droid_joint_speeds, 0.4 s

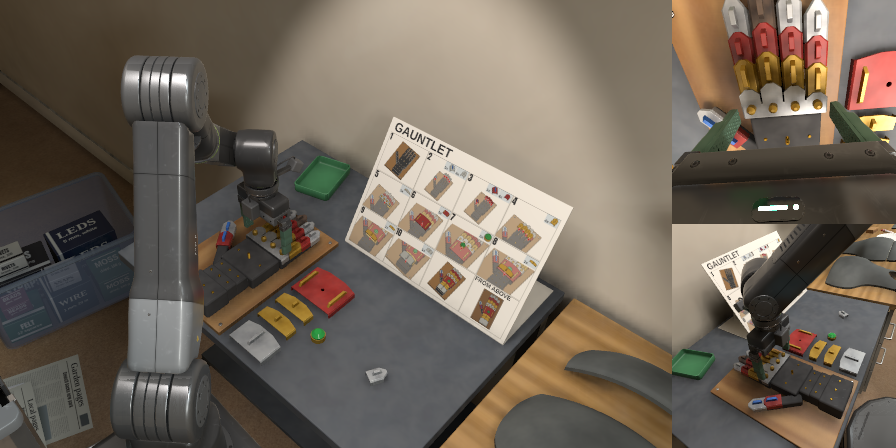R joints -43 44 87 0 49 39, 472 293 63, 0 0 -100, 6 -100 0, 110. Torso joints 446. Base. Camera -113 -556 1057, 49 53 -69, 73 -68 0

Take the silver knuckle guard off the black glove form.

[0.00, 0.05, 0.01, 0.00, -0.06, 0.00, 0.00, 0.000, 0.000, 0.000, 0.000]
